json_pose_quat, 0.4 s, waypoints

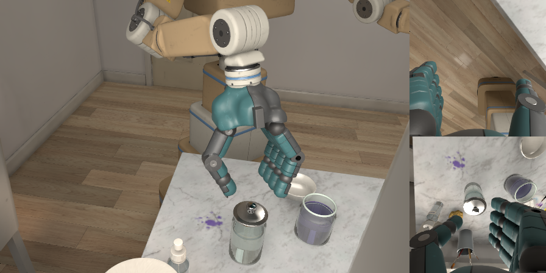R 621 -472 196, 28 0 -96, 39 91 11, 57, tips 0 -46 180, 43 37 184, 14 37 184, -14 37 184, -43 37 184. L 660 242 103, 0 0 -100, 0 -100 0, 156, tips 0 97 180, 43 -93 183, 14 -93 183, -14 -93 183, -43 -93 183. Camera 982 -852 624, -67 50 -55, 57 82 4
{"right": {"position": [0.621, -0.472, 0.196], "rotation": [0.140, 0.207, 0.968, 0.028], "gripper": 0.057, "thumb": [0.000, -0.046, 0.180], "index": [0.043, 0.037, 0.184], "middle": [0.014, 0.037, 0.184], "ring": [-0.014, 0.037, 0.184], "little": [-0.043, 0.037, 0.184]}, "left": {"position": [0.660, 0.242, 0.103], "rotation": [0.001, -1.000, 0.000, 0.001], "gripper": 0.156, "thumb": [0.000, 0.097, 0.180], "index": [0.043, -0.093, 0.183], "middle": [0.014, -0.093, 0.183], "ring": [-0.014, -0.093, 0.183], "little": [-0.043, -0.093, 0.183]}}

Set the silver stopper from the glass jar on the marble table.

{"right": {"position": [0.630, -0.474, 0.181], "gripper": 0.031, "thumb": [0.000, -0.032, 0.181], "index": [0.043, 0.027, 0.184], "middle": [0.014, 0.027, 0.184], "ring": [-0.014, 0.027, 0.184], "little": [-0.043, 0.027, 0.184]}}
